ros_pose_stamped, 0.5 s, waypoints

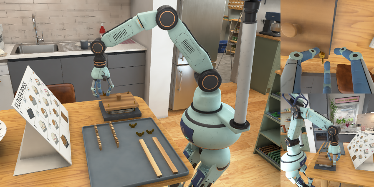R 506 -156 1035, -1 0 -100, 91 -41 0, 44, tips 0 -32 147, 25 15 147, -25 15 147. Base. Camera 654 996 1545, -28 -87 -40, -96 29 2
pose: {position: {x: 0.5060, y: -0.1560, z: 1.0350}, orientation: {x: -0.839, y: -0.544, z: 0.003, w: 0.001}}
gripper: {position: 0.0443}
thumb: {thumb_x: 0.0000, thumb_y: -0.0323, thumb_z: 0.1471}
index: {index_x: 0.0253, index_y: 0.0146, index_z: 0.1468}
middle: {middle_x: -0.0249, middle_y: 0.0147, middle_z: 0.1467}
base: {forward: 0.0000, left: 0.0000, turn_left: 0.000}

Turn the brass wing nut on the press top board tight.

pose: {position: {x: 0.4995, y: -0.1534, z: 1.0355}, orientation: {x: -0.787, y: -0.617, z: 0.001, w: 0.003}}
gripper: {position: 0.0296}
thumb: {thumb_x: 0.0000, thumb_y: -0.0293, thumb_z: 0.1470}
index: {index_x: 0.0191, index_y: 0.0110, index_z: 0.1468}
middle: {middle_x: -0.0203, middle_y: 0.0111, middle_z: 0.1468}
base: {forward: -0.0005, left: -0.0003, turn_left: 0.000}
